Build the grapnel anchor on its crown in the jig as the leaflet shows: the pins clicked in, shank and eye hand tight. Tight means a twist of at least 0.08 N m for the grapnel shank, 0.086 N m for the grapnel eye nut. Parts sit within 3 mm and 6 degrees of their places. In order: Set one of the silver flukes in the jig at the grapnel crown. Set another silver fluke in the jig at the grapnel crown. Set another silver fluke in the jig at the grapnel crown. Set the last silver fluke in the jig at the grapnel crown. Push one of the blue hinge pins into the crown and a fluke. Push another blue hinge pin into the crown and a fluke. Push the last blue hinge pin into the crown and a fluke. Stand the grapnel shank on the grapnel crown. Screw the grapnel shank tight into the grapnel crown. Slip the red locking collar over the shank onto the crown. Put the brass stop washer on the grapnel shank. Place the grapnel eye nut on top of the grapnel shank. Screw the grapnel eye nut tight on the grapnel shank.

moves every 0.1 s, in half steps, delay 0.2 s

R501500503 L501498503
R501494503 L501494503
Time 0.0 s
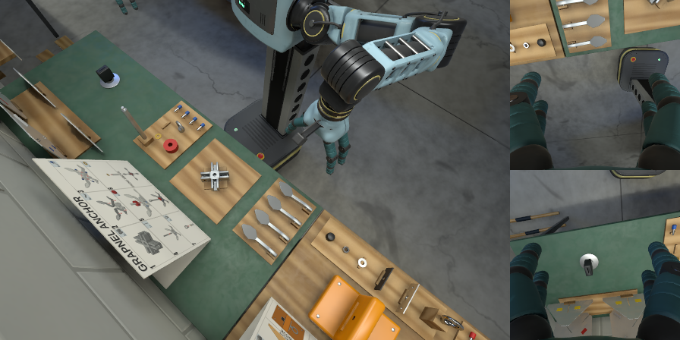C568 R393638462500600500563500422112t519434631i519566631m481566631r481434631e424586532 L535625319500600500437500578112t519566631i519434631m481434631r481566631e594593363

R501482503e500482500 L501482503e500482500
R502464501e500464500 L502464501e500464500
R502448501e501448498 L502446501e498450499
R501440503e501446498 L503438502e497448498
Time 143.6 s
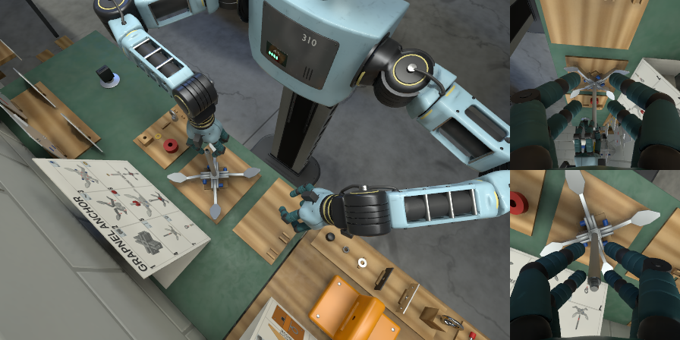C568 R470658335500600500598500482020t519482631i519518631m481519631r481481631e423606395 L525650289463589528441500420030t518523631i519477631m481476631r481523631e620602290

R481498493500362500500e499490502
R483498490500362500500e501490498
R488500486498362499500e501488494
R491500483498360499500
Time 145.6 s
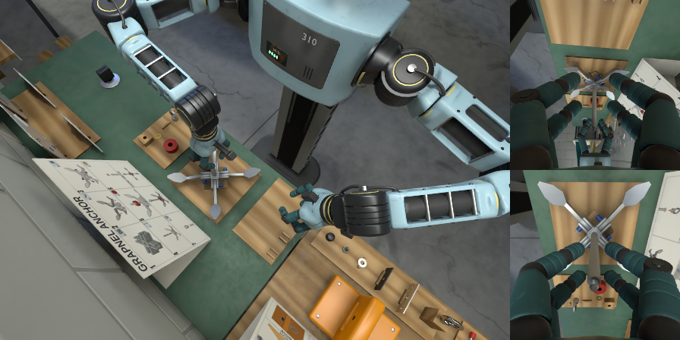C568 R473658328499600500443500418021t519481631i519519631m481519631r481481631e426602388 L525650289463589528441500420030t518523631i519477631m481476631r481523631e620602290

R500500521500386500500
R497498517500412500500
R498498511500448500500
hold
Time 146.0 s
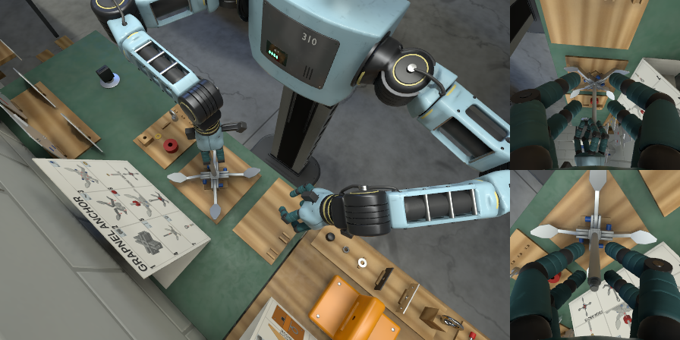C568 R474658332500600500521500402021t519481631i519519631m481519631r481481631e424602390 L525650289463589528441500420030t518523631i519477631m481476631r481523631e620602290

R501500503500494500500
hold
hold
Rt500505500i500494500m500496500r500505500
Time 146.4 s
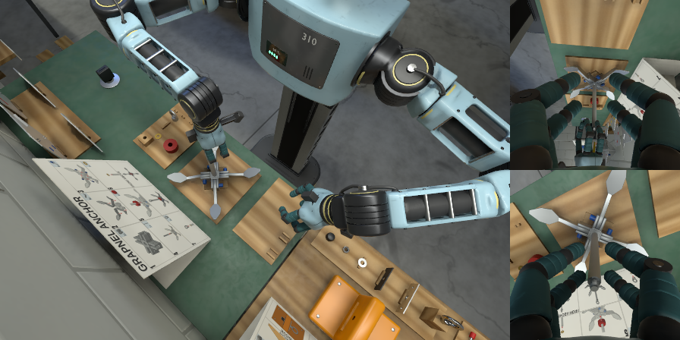C568 R473658333500600500543500410021t519481631i519519631m481519631r481481631e424602391 L525650289463589528441500420030t518523631i519477631m481476631r481523631e620602290

hold
Rt500505500i500494500m500496500r500505500
Rt500505500i500494500m500496500r500501500
Rt500505500i500494500m500496500
Rt500505500i500494500m500498500
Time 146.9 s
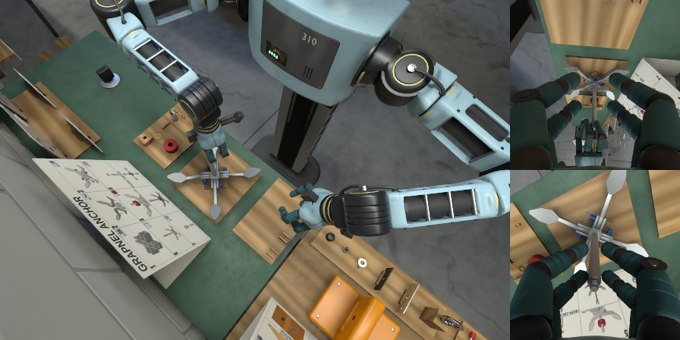C568 R473658333500600500543500410011t519486631i519513631m481515631r481484631e424602391 L525650289463589528441500420030t518523631i519477631m481476631r481523631e620602290

Rt500505500i500494500m500501500
Ri500497500m500499500r500502500
R500500504500504500500t500505498i500492496m500491497r500510497
R500500500500524500500t500511493i500482489m500480491r500521491
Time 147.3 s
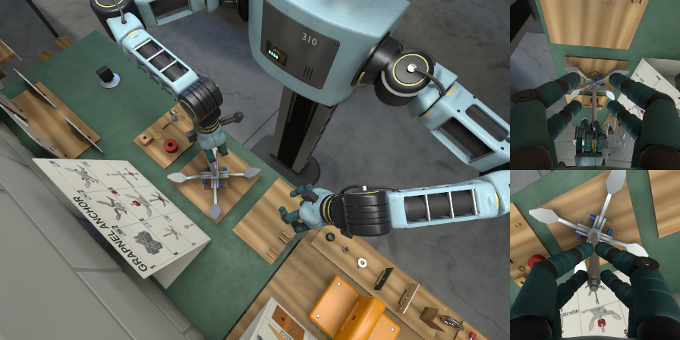C568 R473658332500600500543500410000t519492631i519507632m481514631r481484632e424602391 L525650289463589528441500420030t518523631i519477631m481476631r481523631e620602290

R500500496500550500500t500517489i500473481m500471483r500530483
R502498489500586500500t500518489i500472481m500469482r500531482
R500498484500614500500t500517490e505496487
R497498482500632500500
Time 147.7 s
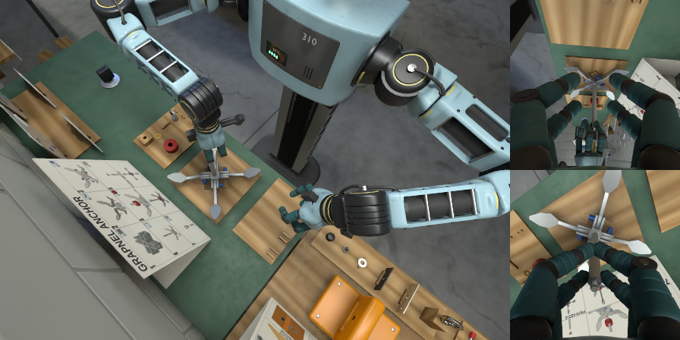C568 R473658332500600500531500405000t519494630i519504630m481513631r481486631e424602391 L525650289463589528441500420030t518523631i519477631m481476631r481523631e620602290

R491498483500638500500
R488498486499640502500
R484498488499638502500
R481498493499638502500
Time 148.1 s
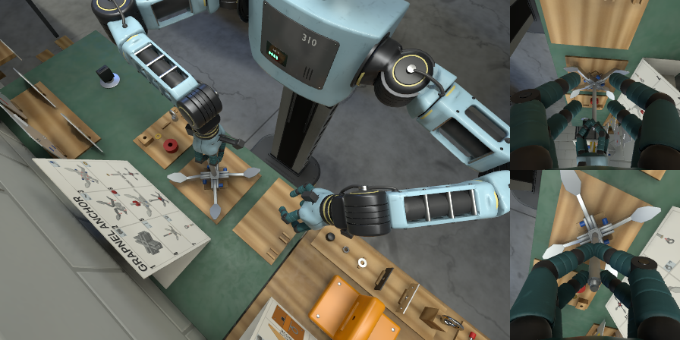C568 R473658329500600501457501410000t519494630i519504630m481512631r481486631e425602388 L525650289463589528441500420030t518523631i519477631m481476631r481523631e620602290

R479498497497638501500
R478498501499640502500
R478498506500640500500
R480498511500640500500
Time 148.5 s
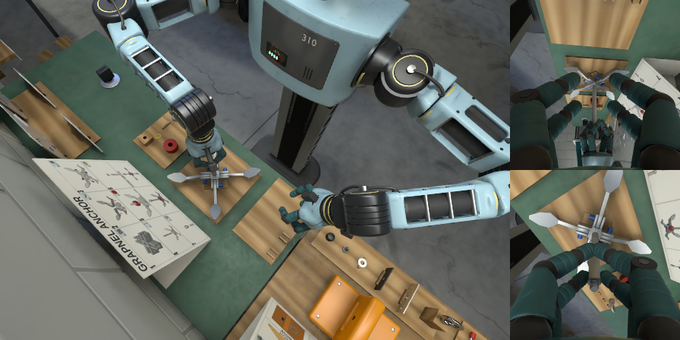C568 R470659326500600501403500474000t519494630i519504630m481512631r481486631e425602389 L525650289463589528441500420030t518523631i519477631m481476631r481523631e620602290

R480498514500638500500
R484498519499638502500
R488498521500638500500e492496518
R493498524500638500500e493498517 Le497498498
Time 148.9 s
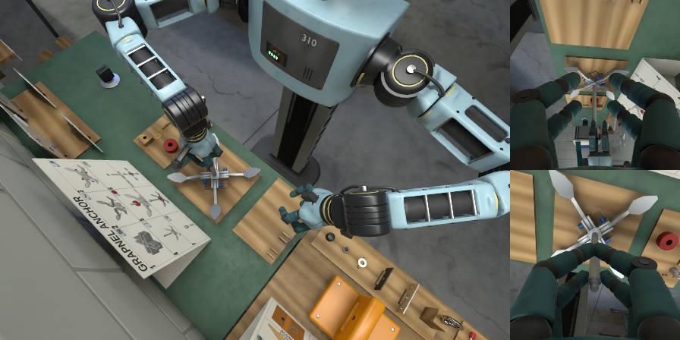C568 R466659327501600500418500557000t519494630i519504630m481512631r481486631e424604391 L525650289463589528441500420030t518523631i519477631m481476631r481523631e620602290

R496498526500638500500e494502518
R502498524502640501500e495502513
R506498525500640500500
R510498522501640498500
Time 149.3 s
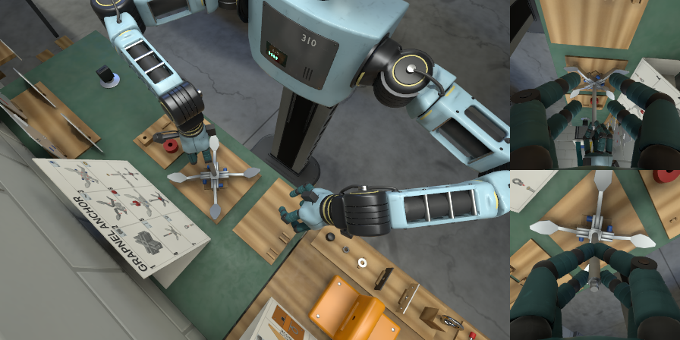C568 R464659331500600499490501599000t519494630i519504630m481512631r481486631e423604395 L525649289463589528441500420030t518523631i519477631m481476631r481523631e620602290

R514498520501638498500
R518498517501638498500
R521498512500638500500
R521498508500640500500
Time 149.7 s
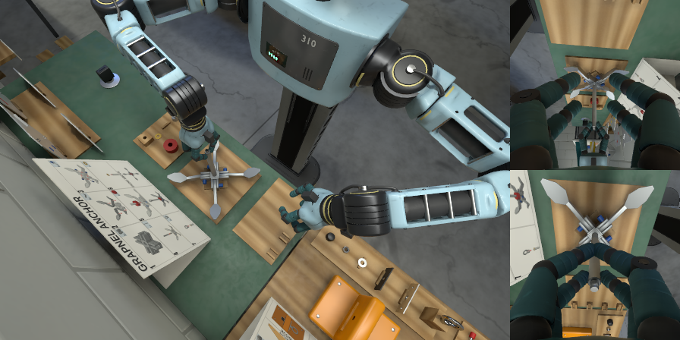C568 R466659334500600500569500572000t519494630i519504630m481512631r481486631e422604397 L525650289463589528441500420030t518523631i519477631m481476631r481523631e620602290

R521498503500636500500
R519498499501616498500
R513498498501588498500
R507498500498552499500
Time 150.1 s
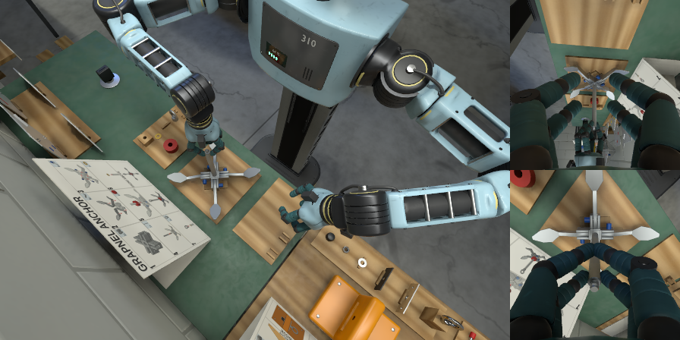C568 R469659335499600500600501495000t519494630i519504630m481512631r481486631e422606396 L525650289463589528441500420030t518523631i519477631m481476631r481523631e620602290

hold
hold
hold
R501498503500500500500
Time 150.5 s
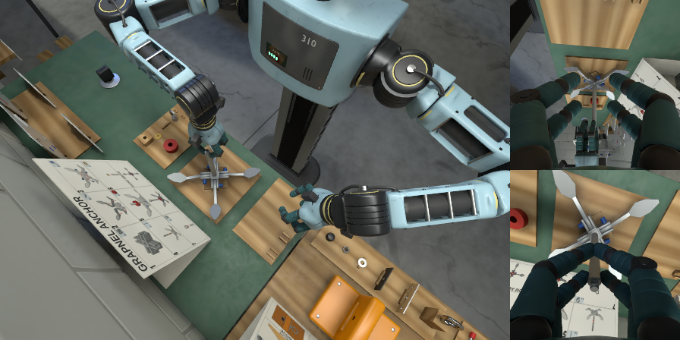C568 R471659335500600500590500456000t519494630i519504630m481512631r481486631e423607394 L525650289463589528441500420030t518523631i519477631m481476631r481523631e620602290

hold
Ri500474482r500529483
R501498503500502500500t500510494i500482488m500478488r500522488
Rt500497499i500500497m500494496r500508496
R501498503500500500500t500488501i500513501m500505500r500497500
R498498503500492500500t500488502i500514502m500507501r500495501
R497498505500472500500t500491502i500512502m500506501r500495500
